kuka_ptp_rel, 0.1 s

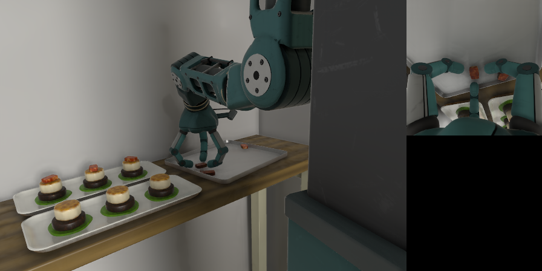R joints -8 -4 102 -26 -67 -138, 415 5 7, 0 0 -100, -87 50 0, 42, tips 0 -29 136, 25 15 136, -25 15 136. Torso joints 845. Base. Camera -237 245 255, 91 -35 -24, -37 -93 -5

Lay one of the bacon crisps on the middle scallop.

GRIP(42.4)
